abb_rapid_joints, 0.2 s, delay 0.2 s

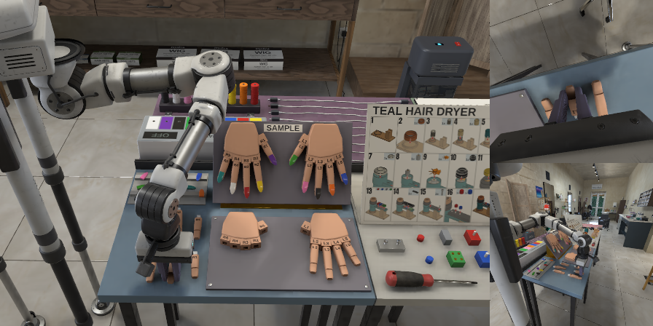R joints 13 99 102 118 -92 -76 -19, 390 -405 874, 2 0 -100, -93 36 -2, 16. Torso joints 655. Base. Camera 350 -989 1665, 26 73 -64, 95 -32 2
MoveAbsJ [13.0,99.2,101.6,117.8,-91.9,-76.4,-18.8], vmax, fine, tool0;
g_MoveTo 16.1;
Set_torso [654.8];
Set_base [0.0,0.0,0.0];

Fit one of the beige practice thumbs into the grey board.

MoveAbsJ [12.6,100.1,100.5,117.9,-93.3,-77.1,-18.5], vmax, fine, tool0;
g_MoveTo 0.1;
Set_base [0.0,-0.1,0.0];
